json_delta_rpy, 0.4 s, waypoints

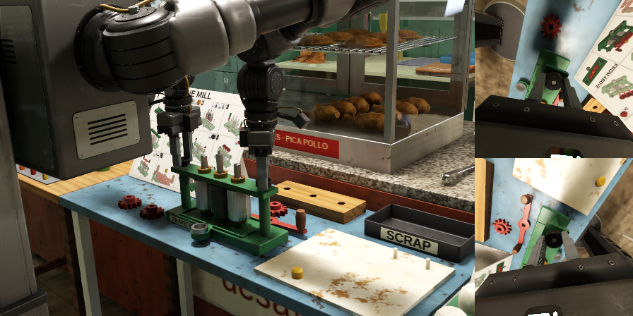R 412 -175 155, 0 1 -100, -81 -58 0, 31. L 420 85 156, 0 0 -100, 99 15 0, 32. Base. Camera -442 -908 557, 70 65 -30, 67 -74 -5

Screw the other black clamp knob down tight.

{"right": {"position": {"x": 0.1, "y": -1.0, "z": 0.8}, "rotation": {"roll": -0.4, "pitch": 0.1, "yaw": -53.5}, "grip": 0.01}, "left": {"position": {"x": -0.5, "y": 0.1, "z": -0.2}, "rotation": {"roll": 0.0, "pitch": 0.0, "yaw": -53.3}, "grip": 0.00}, "base": {"forward": 0.2, "left": 0.0, "turn_left": 0.0}}
